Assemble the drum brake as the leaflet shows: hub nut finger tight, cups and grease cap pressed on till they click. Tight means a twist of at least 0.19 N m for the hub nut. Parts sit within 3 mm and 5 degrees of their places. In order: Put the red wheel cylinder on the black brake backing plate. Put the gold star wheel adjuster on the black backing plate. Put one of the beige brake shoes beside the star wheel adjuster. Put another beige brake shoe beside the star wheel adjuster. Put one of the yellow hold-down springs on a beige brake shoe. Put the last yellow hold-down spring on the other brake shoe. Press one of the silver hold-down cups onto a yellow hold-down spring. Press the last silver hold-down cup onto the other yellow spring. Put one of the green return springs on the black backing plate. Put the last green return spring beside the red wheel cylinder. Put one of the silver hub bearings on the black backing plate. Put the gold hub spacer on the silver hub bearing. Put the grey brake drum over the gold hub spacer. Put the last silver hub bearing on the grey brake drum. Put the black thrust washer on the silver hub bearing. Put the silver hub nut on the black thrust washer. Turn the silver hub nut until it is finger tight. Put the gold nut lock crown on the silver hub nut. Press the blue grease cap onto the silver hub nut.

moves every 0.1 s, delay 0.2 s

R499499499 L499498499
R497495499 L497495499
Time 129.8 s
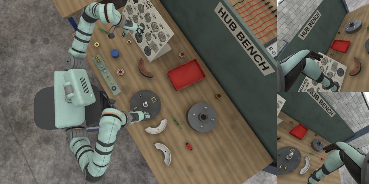C579 R496712260500600500599500510081t513490603i518589604m503590605e448709200 L490717365500600500401500490080t513510603i518411604m503410605e430724401

R495488499500500499500e495489501 L495488499500500499500e493487499
R494479500e491478500 L495479499e487476499
R494473499e490472501 L493472499e488470498
R496471499500500499500e491472503 L495471499500500499500e492470495
R500474499e493474504 L499474499e494473495
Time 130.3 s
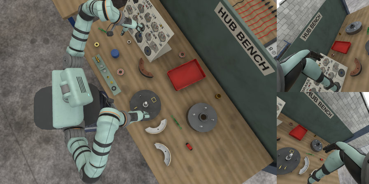C579 R495705260501600500599499510081t513490603i518589604m503590605e445704200 L489710365501600500401501490080t513510603i518411604m503410605e427718400

R501479499e495477502 L502479500e495476496
R502482499e496479501 L502481500e495478497
R501482500e496479501 L500482499e496479498
R499480500e496478502 L499480499e496478497
R499481499e496478502 L499480499500500500500e497478497
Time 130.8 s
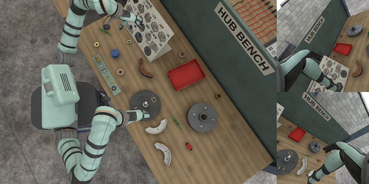C579 R495692259501600500599499510081t513490603i518589604m503590605e439687201 L489697365501600500401501490080t513510603i518411604m503410605e421701398

R500482499e497479502 L500482500e498479497
R502484500500500501500e498480502 L502484500e498480498
R503489500e499482501 L503489500500500501500e498483499
R503496500e501491500 L502496500
hold
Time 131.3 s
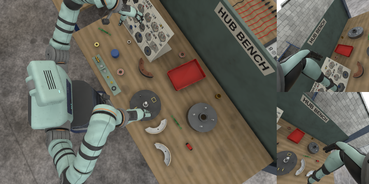C579 R495684260500600500599500510081t513490603i518589604m503590605e437677202 L489688365501600500401501490080t513510603i518411604m503410605e419691397

hold
L499497499
L498497499
hold
B499495505
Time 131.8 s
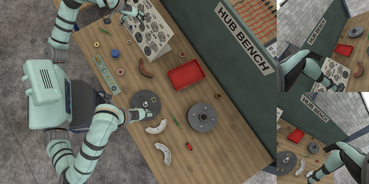C579 R497684260500600500599500510081t513490603i518589604m503590605e437675202 L490689365500600500401500490080t513510603i518411604m503410605e419689398

R498498499 B498487514
B497477525
B495467535
B494458545
B494451553
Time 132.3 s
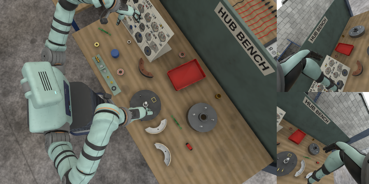C579 R498684260500600499599500517081t513490603i518589604m503590605e442675197 L484689365500600499402500483080t513510603i518411604m503410605e410689391

B494444560
B493439566
B493436569
B493433571
B493433571
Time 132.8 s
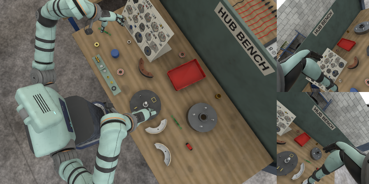C579 R501684259500600500592500540081t513490603i518589604m503590605e463675185 L464688357500600500408500460080t513510603i518411604m503410605e387689367

B493435570
B493438566
B494442561
B494449555
B495456548
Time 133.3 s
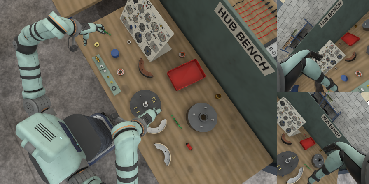C579 R506684257500600500580500560081t513490603i518589604m503590605e483675179 L447688345500600500420500440080t513510603i518411604m503410605e370689340

R497498502500500500500 B496465538
B496475527
B497484517
hold
hold
